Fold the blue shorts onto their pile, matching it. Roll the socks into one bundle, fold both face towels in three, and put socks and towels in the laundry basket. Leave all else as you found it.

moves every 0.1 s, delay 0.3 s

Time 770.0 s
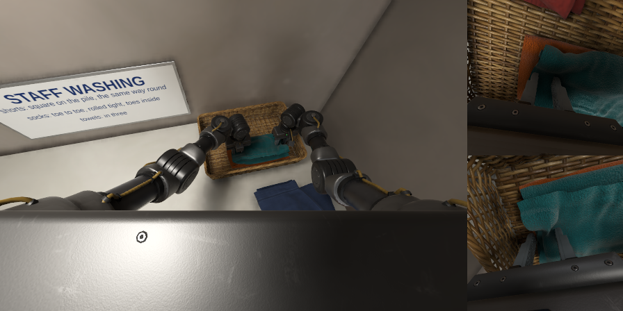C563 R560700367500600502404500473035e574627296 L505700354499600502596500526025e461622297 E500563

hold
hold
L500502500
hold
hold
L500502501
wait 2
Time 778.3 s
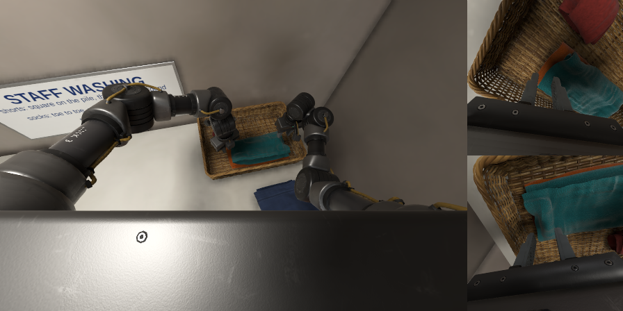C563 R558679366498599511404501473034e563632289 L494682348504599510576490564025e437590324 E500563

L499504500498484495500
L499503500498483495500
L499503500498483496500
L499503500498484496500
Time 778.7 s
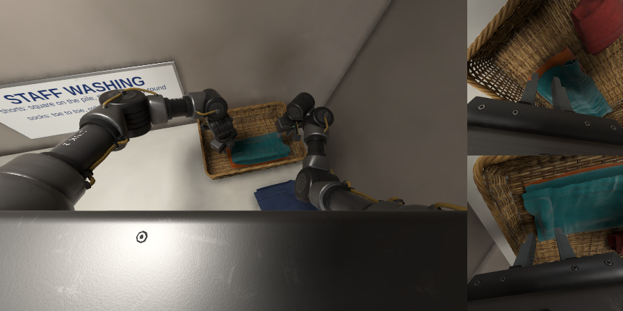C563 R558679366498599511404501473034e562632289 L493683348508599510559488580025e434594323 E500563

L500504500497484496500
L499503500497484495500
L499504499497484495500
L499503500497484496500
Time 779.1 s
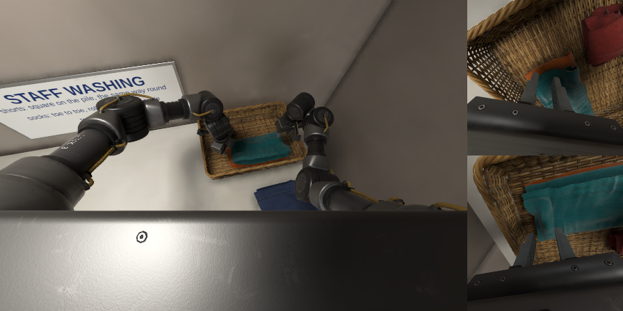C563 R558679366498599511404501473034e563632289 L493684348512599509539487591025e431596321 E500563

L499503500497484496500
L500503500497484496500
L499504500497483496500e493506496
L499503501497484496500e494505497
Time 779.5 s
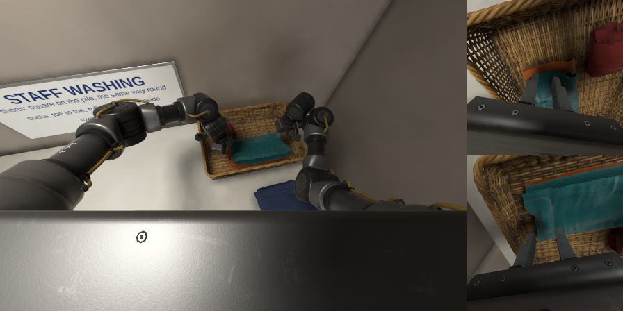C563 R559679366498599511404501473034e563632289 L493686348516598508518490598025e429599319 E500563

L498504500496484496500
L499504499496484496500
L500503500496484496500
L499503500497485496500
